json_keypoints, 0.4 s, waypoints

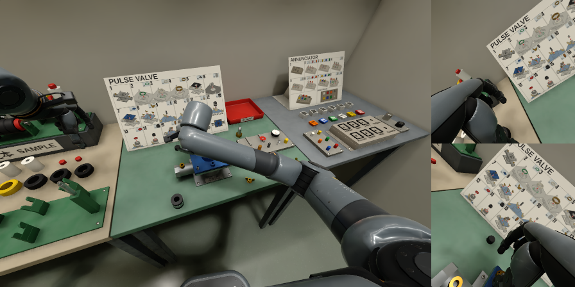R 563 42 103, 0 -1 -100, 94 35 0, 22, tips 12 18 123, 26 71 125, 6 44 75, -13 40 67. L 521 327 235, 0 0 -100, -97 -26 0, 46, tips 17 -4 124, 27 -89 125, 6 -44 75, -13 -40 66. Base. Head -8 45. Camera 131 -11 536, 70 -10 -71, -14 -99 0
{"right": {"points": [563.0, 42.7, 223.0, 543.6, 34.2, 103.1, 583.1, 49.1, 103.0], "thumb": [11.7, 18.4, 123.5], "index": [25.7, 70.7, 124.7], "middle": [5.6, 43.6, 74.9], "ring": [-13.1, 40.4, 66.8]}, "left": {"points": [520.8, 327.3, 354.9, 489.1, 318.5, 234.9, 553.1, 335.5, 235.0], "thumb": [17.0, -3.6, 123.7], "index": [27.4, -88.8, 125.2], "middle": [5.6, -43.9, 74.8], "ring": [-13.1, -40.4, 66.3]}, "base": [0.0, 0.0, 0.000], "head": [-0.139, 0.785]}

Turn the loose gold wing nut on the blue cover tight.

{"right": {"points": [568.4, 48.3, 222.7, 554.0, 41.9, 102.7, 583.5, 53.1, 102.7], "thumb": [18.9, 21.8, 123.9], "index": [26.2, 71.3, 124.8], "middle": [5.6, 43.5, 74.9], "ring": [-13.2, 40.4, 66.1]}, "left": {"points": [520.1, 328.1, 354.9, 488.4, 319.3, 234.9, 552.5, 336.4, 235.0], "thumb": [17.3, -3.4, 123.7], "index": [27.7, -88.9, 125.2], "middle": [5.6, -43.9, 74.9], "ring": [-13.3, -40.3, 65.8]}, "head": [-0.140, 0.785]}
